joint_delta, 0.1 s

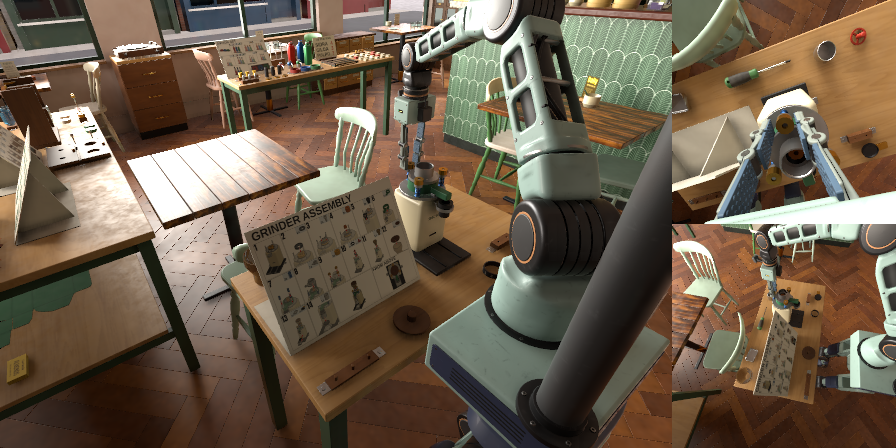R joints 37 43 19 74 -14 65 -13, 568 -258 264, 0 -1 -100, -8 -100 1, 33. Torso joints 422. Base. Camera -136 486 734, 68 -46 -57, -58 -82 -3

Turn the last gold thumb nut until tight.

R534508558502457505241500 B500500500
